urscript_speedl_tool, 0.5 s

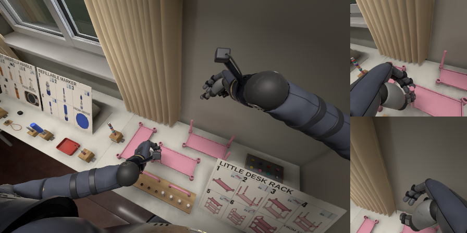R 99 360 364, -53 81 25, 42 0 91, 24, tips 15 27 124, 24 66 126, 7 66 125, -10 40 66, -22 39 60. L -74 655 285, 47 87 17, 30 2 -95, 4, tips 15 -37 124, 24 -57 126, 6 -55 125, -10 -43 56, -22 -42 51. Base. Camera 846, 0 80 60, 100 0 0

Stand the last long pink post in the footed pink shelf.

speedl(in_tool([0.000, 0.000, 0.000, 0.00, 0.00, 0.00]), a=5) # right
rq_move(192) # right
set_thumb([0.000, 0.000, 0.000]) # right
set_index([0.000, 0.000, 0.000]) # right
set_middle([0.000, 0.000, 0.000]) # right
set_ring([0.000, 0.000, 0.000]) # right
set_little([0.000, 0.000, 0.000]) # right
speedl(in_tool([0.174, -0.110, 0.103, -0.07, -0.11, 0.19]), a=5) # left
rq_move(255) # left
set_thumb([0.000, 0.000, 0.000]) # left
set_index([0.000, 0.000, 0.000]) # left
set_middle([0.000, 0.000, 0.000]) # left
set_ring([0.000, 0.000, 0.000]) # left
set_little([0.000, 0.000, 0.000]) # left
set_base([0.000, 0.000, 0.000])
